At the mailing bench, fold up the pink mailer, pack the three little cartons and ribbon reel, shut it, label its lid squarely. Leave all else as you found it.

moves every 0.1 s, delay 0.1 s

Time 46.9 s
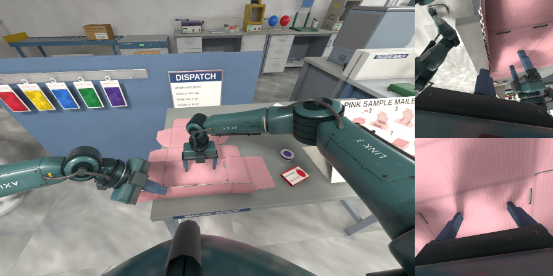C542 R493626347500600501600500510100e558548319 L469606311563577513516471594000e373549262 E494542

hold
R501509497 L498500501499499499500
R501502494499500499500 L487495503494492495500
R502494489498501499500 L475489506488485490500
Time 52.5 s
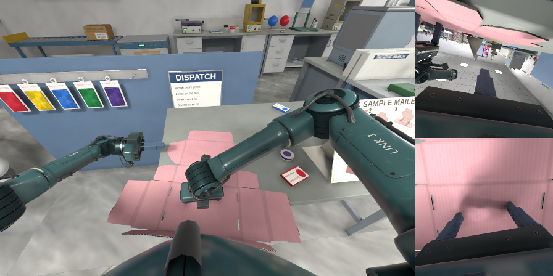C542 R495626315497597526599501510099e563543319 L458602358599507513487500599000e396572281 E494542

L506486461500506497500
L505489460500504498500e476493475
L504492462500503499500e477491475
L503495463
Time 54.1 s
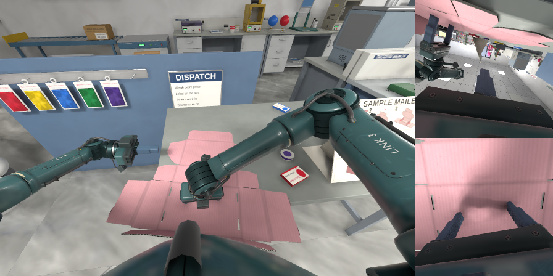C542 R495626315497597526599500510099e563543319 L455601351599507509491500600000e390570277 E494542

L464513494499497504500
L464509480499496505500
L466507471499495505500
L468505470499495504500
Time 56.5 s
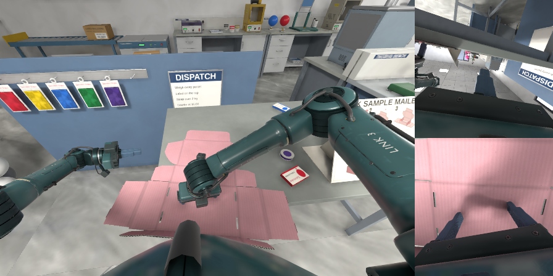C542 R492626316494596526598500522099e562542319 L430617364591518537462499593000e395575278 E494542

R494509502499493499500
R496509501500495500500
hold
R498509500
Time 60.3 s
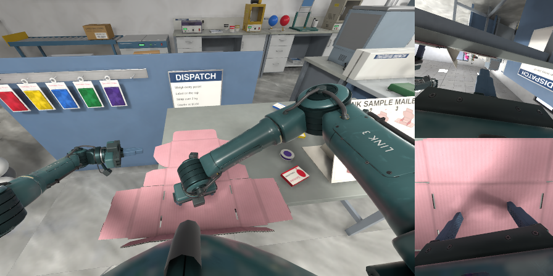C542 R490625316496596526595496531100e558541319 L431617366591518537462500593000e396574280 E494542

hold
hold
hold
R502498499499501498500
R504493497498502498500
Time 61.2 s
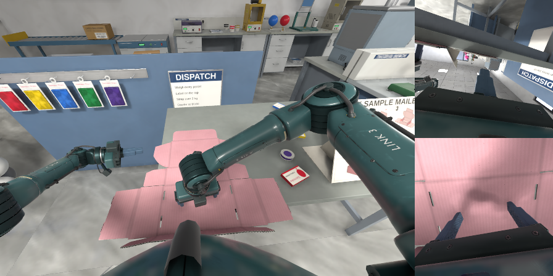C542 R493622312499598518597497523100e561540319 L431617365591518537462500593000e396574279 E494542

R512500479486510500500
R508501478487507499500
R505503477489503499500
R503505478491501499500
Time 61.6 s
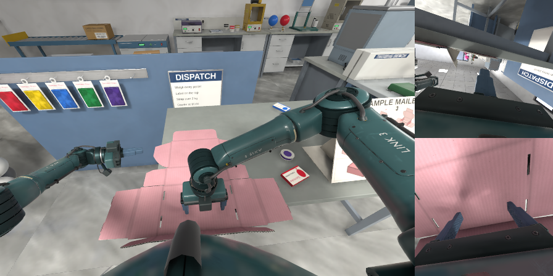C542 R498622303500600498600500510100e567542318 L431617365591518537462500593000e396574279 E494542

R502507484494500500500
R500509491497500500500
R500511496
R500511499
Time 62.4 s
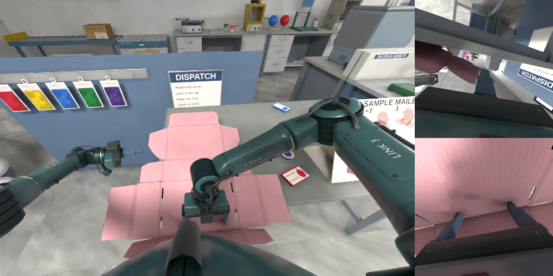C542 R499628296501599488600500509100e567547318 L431618365591518537462500593000e396574279 E494542

hold
hold
L517501503500503499500
L535502505501505498500
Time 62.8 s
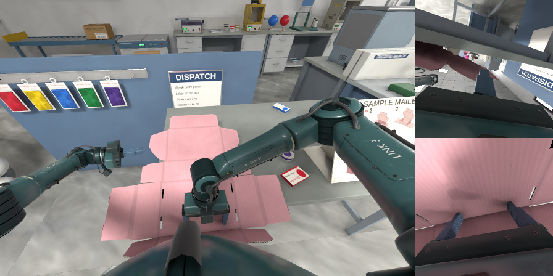C542 R499628296500599488600501509100e567547318 L431618365591518537462500593000e396574279 E494542

L544502506501506497500
L541503506500506498500
L541503506500506498500
R501501500 L538502506501505499500
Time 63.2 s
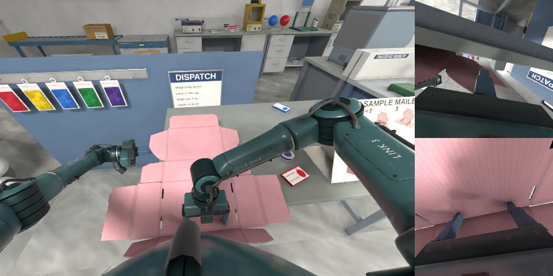C542 R499628296500599488600501509100e567547318 L445618367594514531469500595000e406576285 E494542

R501493501 L525501504
R501485503501500499500
R499482511506500500500
R498484519511500500500
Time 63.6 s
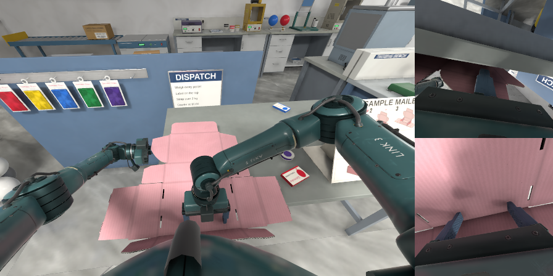C542 R499625296501599489600500509100e568545318 L458619369596513525474500597000e413577289 E494542

R498488527515500501500 L500500500
R497491532517500502500
R497497529516500501500
R498505522514499501500
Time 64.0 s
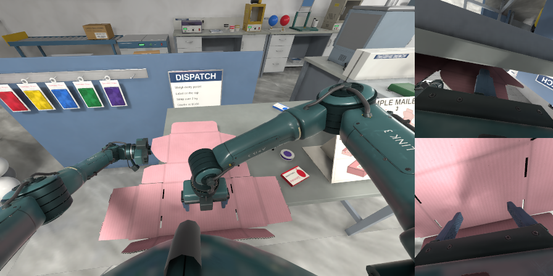C542 R498619307499600509600500509100e568539318 L458619369596513526474500597000e413577289 E494542

R499514513511499501500
R500521505507500501500
R500521501e493511500
R500517500501500500500e493508500 L500497499500501499500
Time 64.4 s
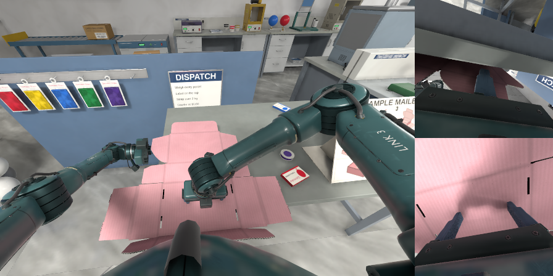C542 R497624313498597525600500509100e565541318 L458619369596513526474500597000e413577289 E494542

R501513499 L503482493500504498500
L505467487500508496500
L507462479500509496500e466485488
L508466473500508496500e466486484
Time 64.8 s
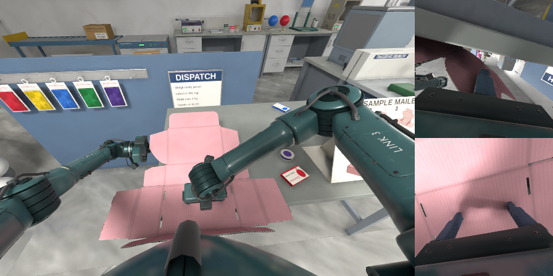C542 R497626314497596527600501509100e564541319 L459612366597510520480500598000e407575287 E494542

L507472465500508496500e466490479
L507478460500508496500e469493477
L507483457500507497500
L506487456500506498500
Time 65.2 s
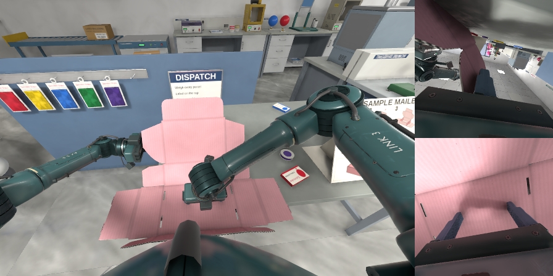C542 R497626314497596527600501509100e564541319 L462599352599505509491500600000e392570278 E494542

L505490456
L504493458500503499500
L503496462
L503498467
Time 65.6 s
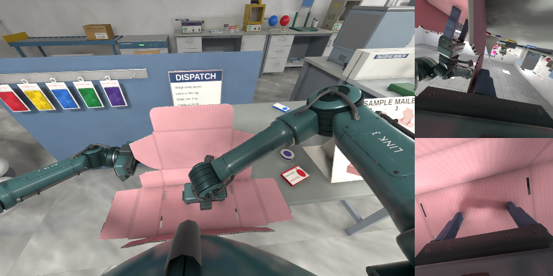C542 R497626314497596527600501509100e564541319 L464595336600504504496500600000e381568266 E494542

L502499480
L500500497
L497502520500500500500e508500515
L494505540500498500500e516503526
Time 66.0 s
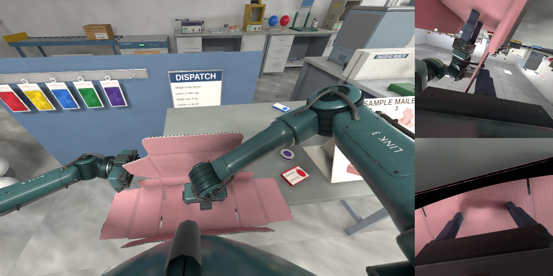C542 R497626314497596527600501509100e564541319 L465594324600504503497500600000e378567260 E494542

L492509549500497501500
L490513548499497502500
L486516544499496503500
L480519538500496504500
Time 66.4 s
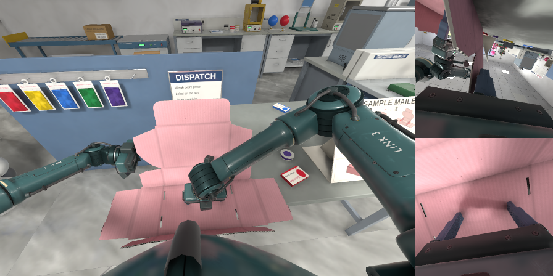C542 R497626314497596527600500509100e564541319 L462597340600504505495500600000e386569272 E494542

L471519527500497504500
L466517513499498504500
L463513496499497504500
L465509481500495505500
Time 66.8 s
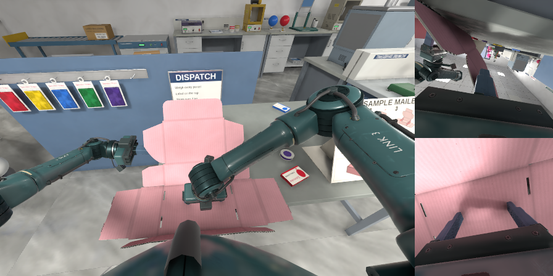C542 R497626314497596527600501509100e564541319 L451605353599510509491500600000e393571279 E494542

L465507471500494505500e465488464
L468505470499495504500
L480503481499497502500
L493501493
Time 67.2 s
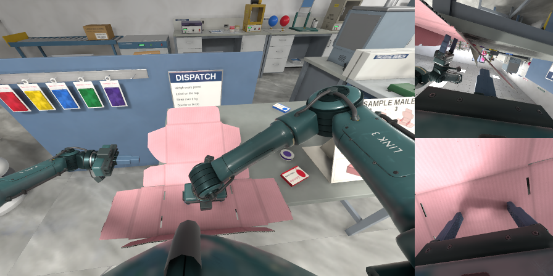C542 R497626314497596527600501509100e564542319 L436608343597517517483500599000e381567266 E494542

hold
hold
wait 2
L500501502
L500501503
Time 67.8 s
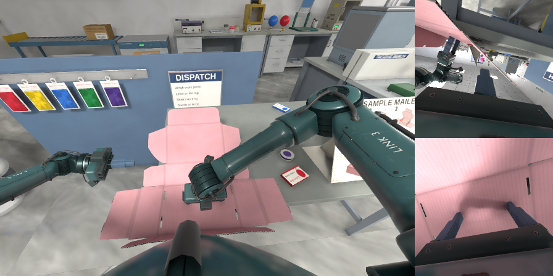C542 R497626314497596527600501509100e564542319 L434608341597517518482500598000e379566263 E494542

hold
hold
hold
L501503479500501501500
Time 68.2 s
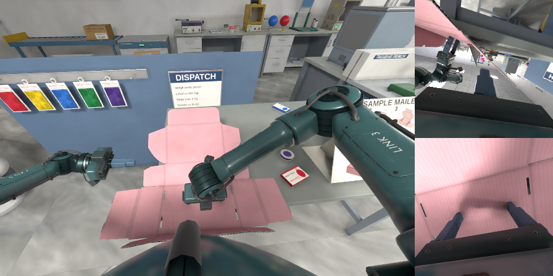C542 R497626314497596527600501509100e564542319 L434608341597517518482500598000e379566264 E494542

L503504457499502502500
L503505447499502502500
L504505447500503502500
L504505448500503502500
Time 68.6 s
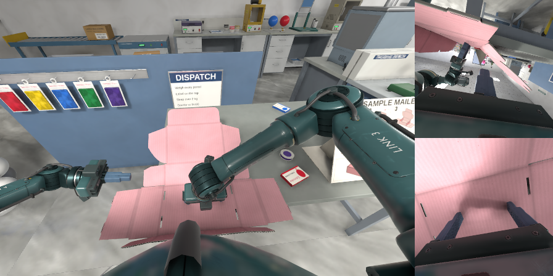C542 R497626314497596527600501509100e564542319 L436609324597520515484500599000e373563252 E494542

L503505448499503502500
L503505448499503502500
L504505448499503502500
L504507449500503502500
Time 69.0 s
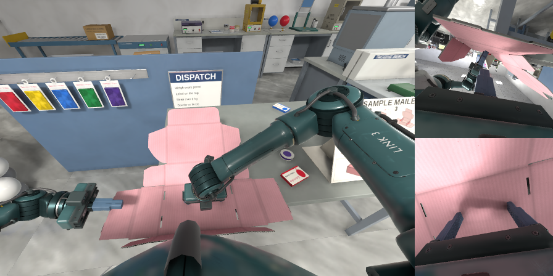C542 R497626314497596527600501509100e564542319 L438611301596524512488500599000e368556238 E494542

L505510450500503502500
L507516453
L510520457
L517520466
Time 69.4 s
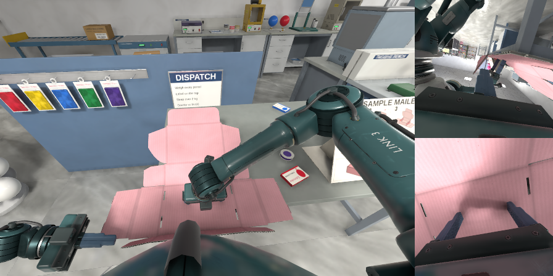C542 R497626314497596527600501509100e564542319 L440616282596526509490499600000e366549228 E494542

L523517476
L523506496
L518496513
L511489527e501505513
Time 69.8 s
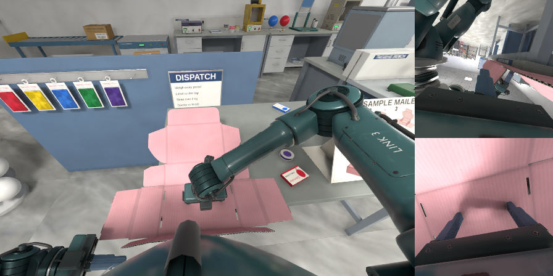C542 R497626314497596527600501509100e564542319 L448622272596526509491500600000e366551228 E494542

L506486533
L506484536
L510484534
L516485531
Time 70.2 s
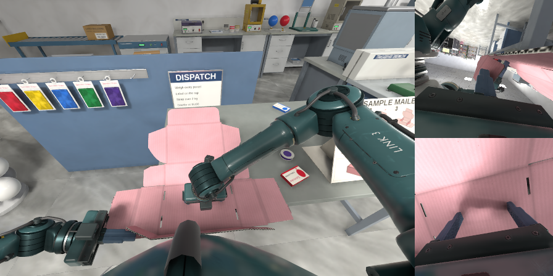C542 R497626314497596527600500509100e564541319 L452616285596526509491500600000e367553233 E494542

L521488526
L528493517
L533499508
L532503497
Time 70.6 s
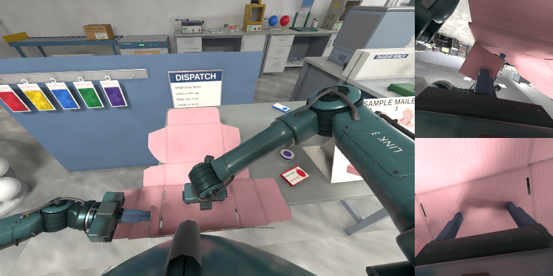C542 R497626314497596527600501509100e564541319 L463611295596526509491500600000e369558240 E494542

L528506490
L524508485
L517507487
L497500499
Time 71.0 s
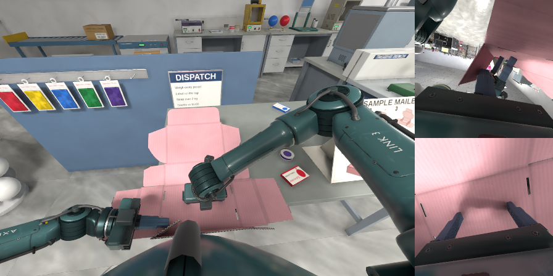C542 R497626314497596527600501509100e564541319 L475613291596526509491500600000e371563244 E494542

L476494512
L463492516
L460493514
L460494511
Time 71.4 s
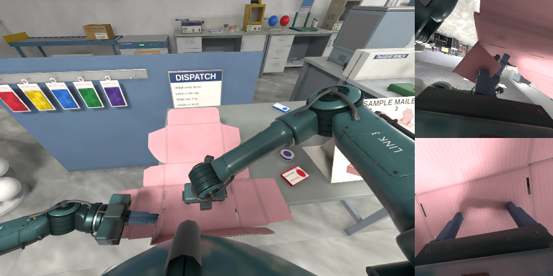C542 R497626314497596527600501509100e564541319 L464611294596526509491500600000e369560241 E494542

L462494509
L476497505
hold
L500501501
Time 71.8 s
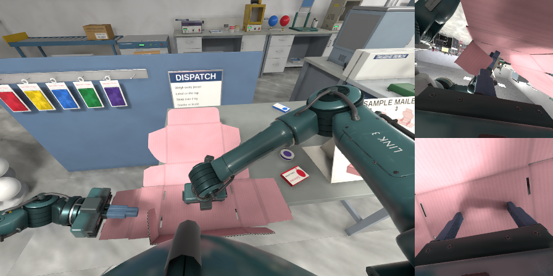C542 R497626314497596527600501509100e564541319 L452609297596526509491500600000e367555237 E494542

hold
L499501503500500500540
L495502512499499502540
L490503522499497503540e501499509
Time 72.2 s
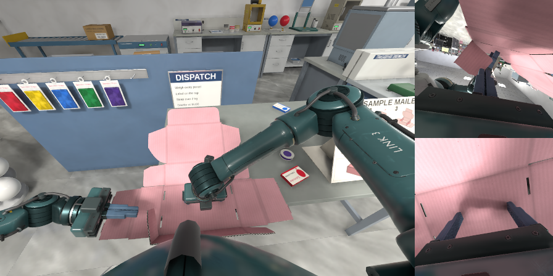C542 R497626314497596527600501509100e564541319 L451609298596526509491500600006e367555237 E494542

L488503527499496503540
L487503528499496503540
L487504527499496504540
L488503527499497504540
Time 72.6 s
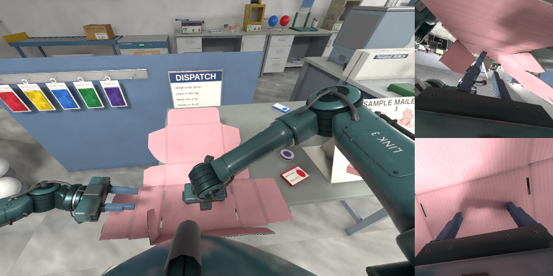C542 R497626314497596527600501509100e564542319 L446610309594531514485501599042e368555241 E494542

L488503527499497503540
L487503527500496503540
L487504527500496504534
L488504527499496504500
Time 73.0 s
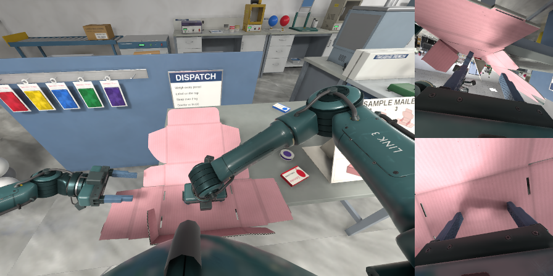C542 R497626314497596527600501509100e564542319 L442611319592535518481500598073e369557246 E494542

L487504527499496503500
L487503527499496503500
L487503527499496504500
L488504527499497504500e506501517
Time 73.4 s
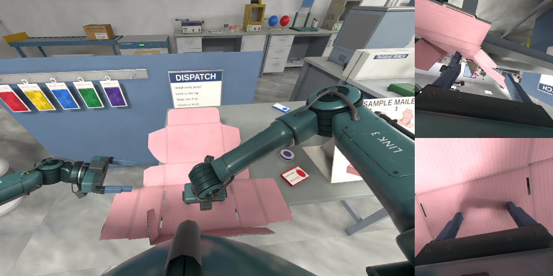C542 R497626314497596527600501509100e564542319 L436612331589540523475501597098e371559251 E494542

L489507529500497503500e508502520
L491511531500497503500
L496519535
L502525536
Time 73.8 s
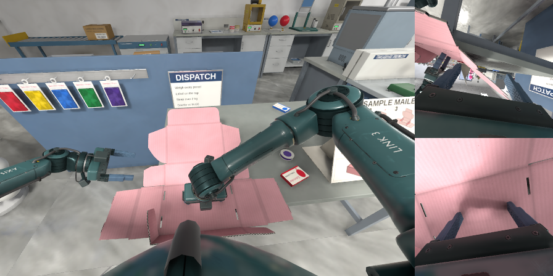C542 R497626314497596527600501509100e564541319 L431615344586544526471500596098e375560260 E494542

L512522529500499500500
L520513519500499499494
L523501504501499495500
L522491491503499492488
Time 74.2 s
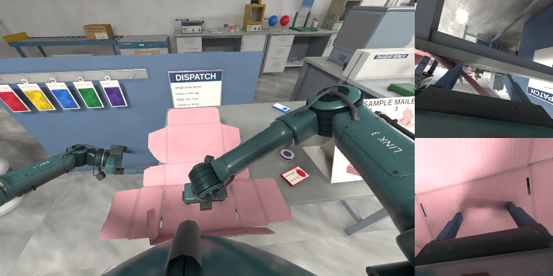C542 R497626314497596527600501509100e564541319 L437622354587543526471500596092e384567271 E494542

L518485481503500491500
L515483475502501492491
L513484474502502493500
L513486476501503494500
